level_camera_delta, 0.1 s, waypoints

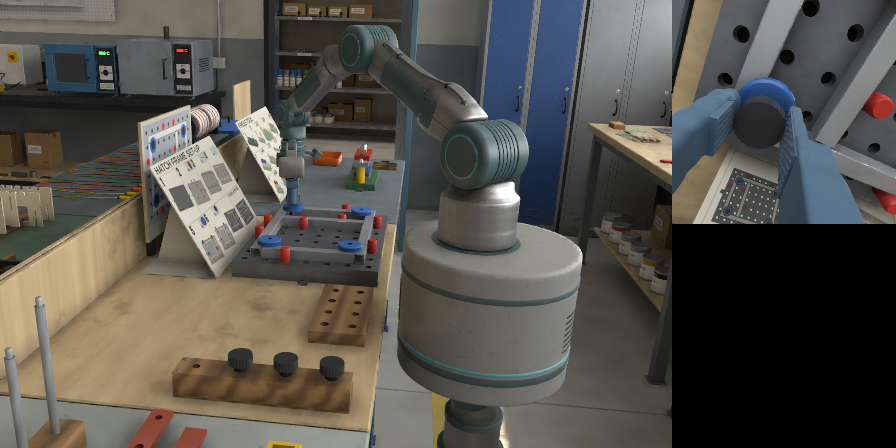R -112 500 1765, 1 100 0, 3 0 -100, 38. Base. Camera 598, 1 31 95, 100 -2 0

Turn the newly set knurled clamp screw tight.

R485500505500589501489 B501500500
